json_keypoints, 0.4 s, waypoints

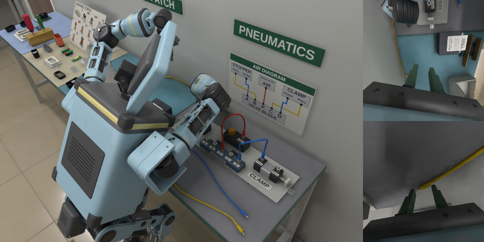R 641 -82 22, 46 -55 -70, 76 65 0, 40. L 494 188 279, 0 0 -100, -96 28 0, 27. Base. Camera -273 -799 1035, 46 56 -69, 73 -68 -7
{"right": {"points": [585.3, -15.8, 105.6, 617.5, -101.2, 22.1, 663.6, -62.2, 21.8]}, "left": {"points": [494.1, 188.7, 399.4, 471.7, 194.8, 279.3, 517.1, 181.4, 279.5]}, "base": [0.0, 0.0, 0.000]}

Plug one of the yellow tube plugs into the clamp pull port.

{"right": {"points": [578.8, -10.8, 103.6, 607.6, -96.6, 20.1, 652.1, -63.6, 19.9]}, "left": {"points": [494.2, 188.8, 399.1, 471.7, 194.9, 279.0, 517.1, 181.5, 279.2]}, "base": [0.1, 0.0, 0.000]}
